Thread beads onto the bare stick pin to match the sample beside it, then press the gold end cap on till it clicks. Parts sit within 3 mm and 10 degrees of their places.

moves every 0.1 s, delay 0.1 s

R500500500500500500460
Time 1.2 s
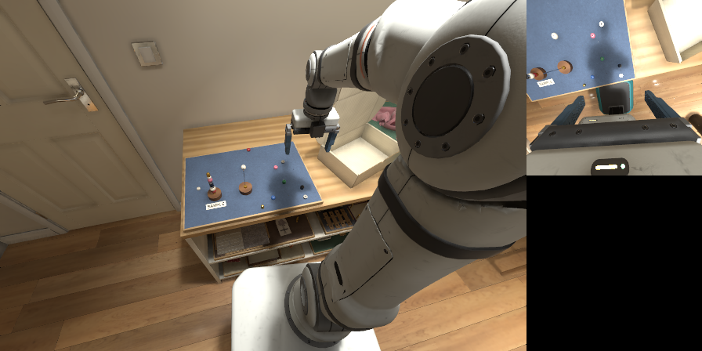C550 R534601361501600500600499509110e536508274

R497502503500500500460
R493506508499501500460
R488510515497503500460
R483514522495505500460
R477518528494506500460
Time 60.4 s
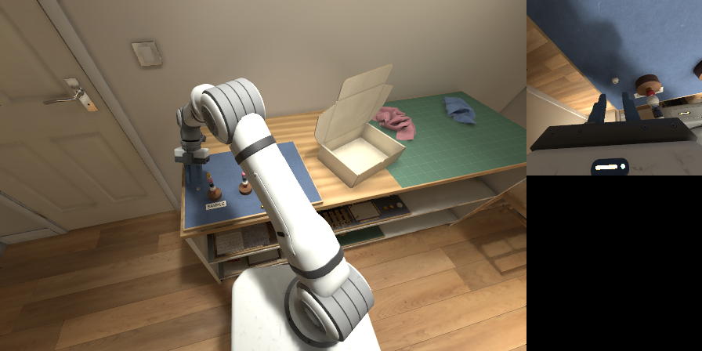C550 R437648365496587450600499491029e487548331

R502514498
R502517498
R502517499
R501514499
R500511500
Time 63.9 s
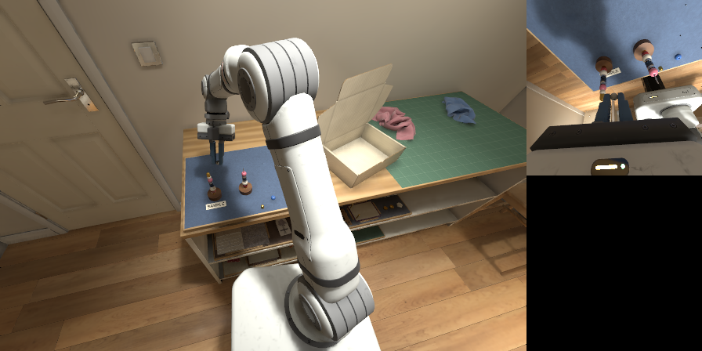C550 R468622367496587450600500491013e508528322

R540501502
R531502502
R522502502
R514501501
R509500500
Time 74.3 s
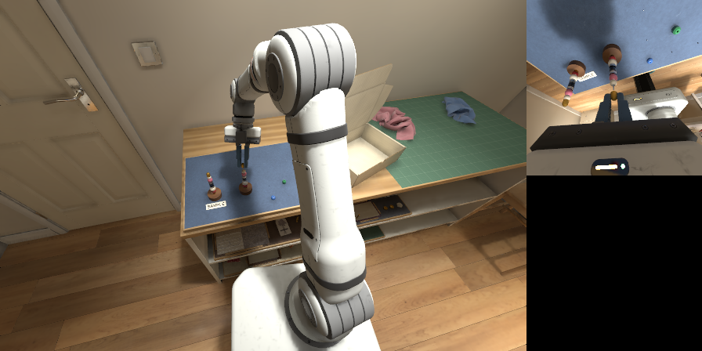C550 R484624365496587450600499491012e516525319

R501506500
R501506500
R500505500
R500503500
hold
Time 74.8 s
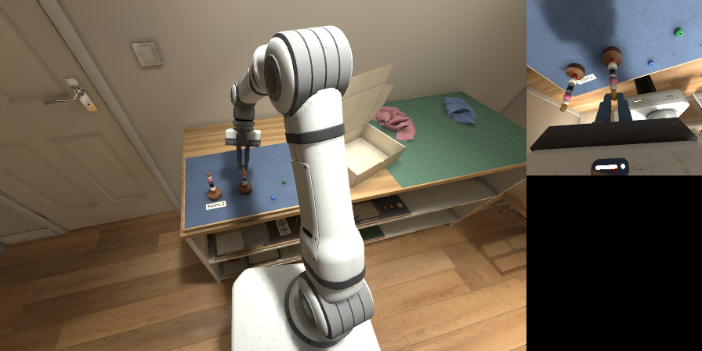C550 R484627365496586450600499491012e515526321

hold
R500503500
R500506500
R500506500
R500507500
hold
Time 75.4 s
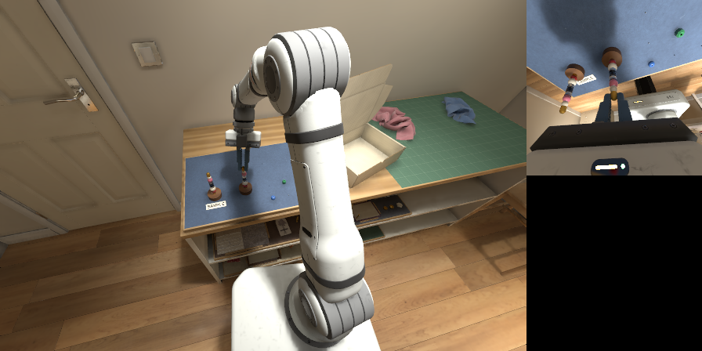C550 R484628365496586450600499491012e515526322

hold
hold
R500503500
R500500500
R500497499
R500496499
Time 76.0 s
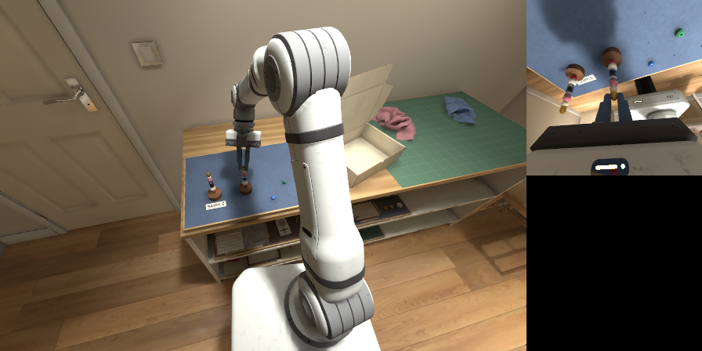C550 R484627364496586450600499491012e515526321

R500496500
hold
hold
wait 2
R500502500
R500504500
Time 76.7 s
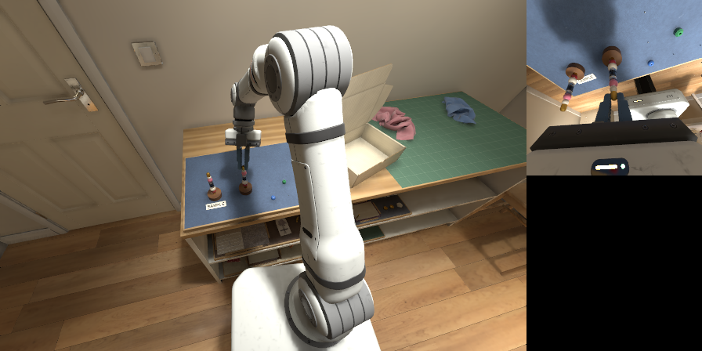C550 R484627365496586450600499491012e515525321

R500504500
hold
hold
R500501500500500500515
hold
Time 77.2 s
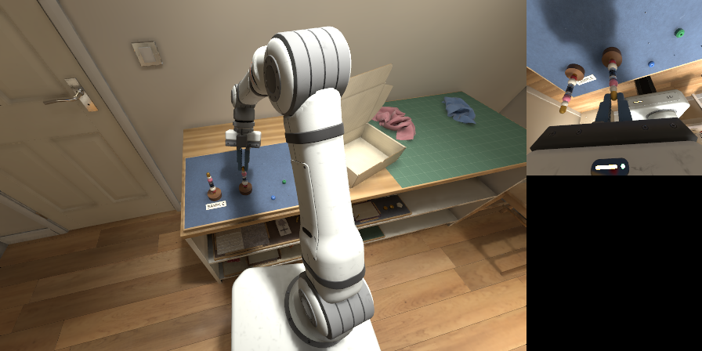C550 R484628365496586450600499491012e515526321

hold
hold
hold
hold
R500492500
R500484501500500500540
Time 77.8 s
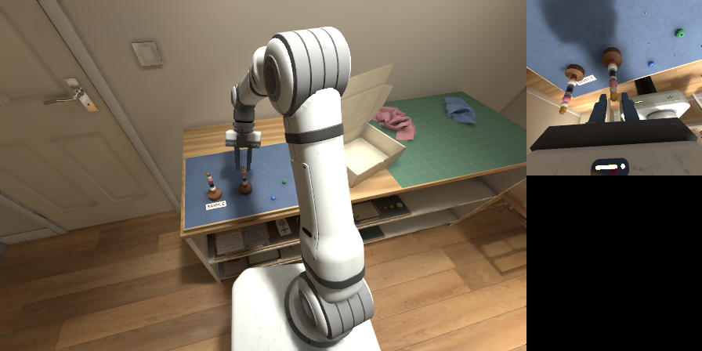C550 R484628364496586450600499491027e515525321

R500474504500500500540
R501467508500500500540
R501465510500500500538
R501468511
R501477510
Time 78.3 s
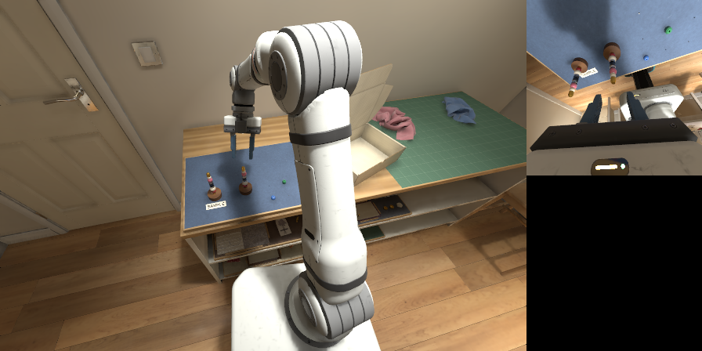C550 R484612368496587450600499491054e517523318

R501486507
R500493503
hold
hold
hold
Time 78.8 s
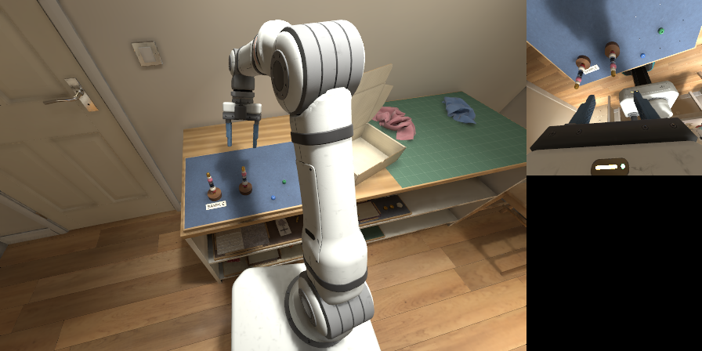C550 R484607371496587450600499491070e517523318

hold
hold
hold
hold
hold
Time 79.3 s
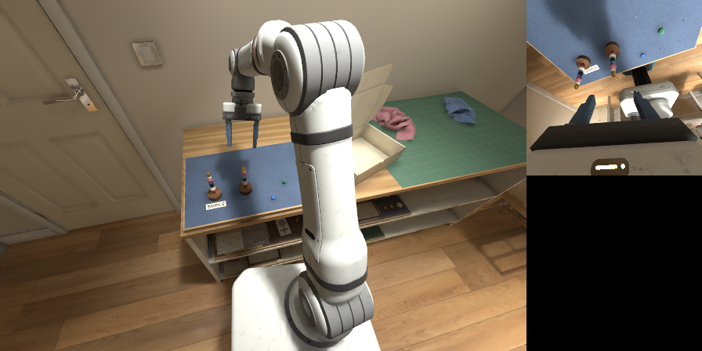C550 R484607371496587450600499491070e517523318

hold
hold
hold
hold
hold
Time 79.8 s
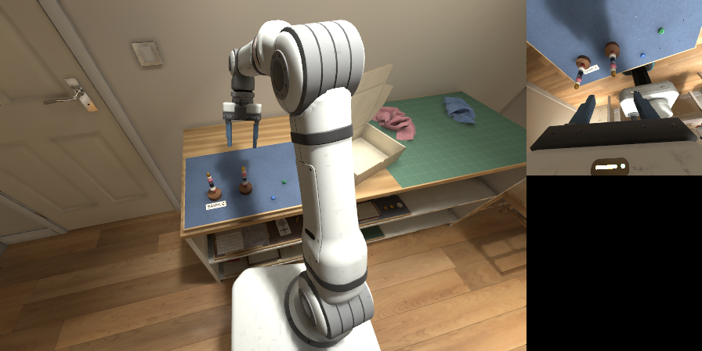C550 R484607371496587450600499491070e517523318

done
